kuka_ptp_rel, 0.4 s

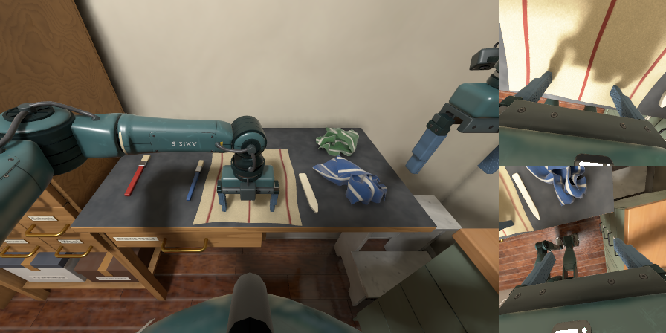R joints -11 123 24 117 -56 84 -145, 355 -323 1077, 0 0 -100, 0 -100 0, 110. L joints 89 16 -98 95 -92 82 -100, 427 4 873, 0 0 -100, 0 -100 0, 110. Torso joints 356. Base. Head 0 42. Camera 113 0 1291, 74 0 -67, 0 -100 0

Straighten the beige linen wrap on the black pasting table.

L: PTP_REL {A1 2.58, A2 2.35, A3 2.02, A4 0.74, A5 2.65, A6 2.51, A7 -1.93}
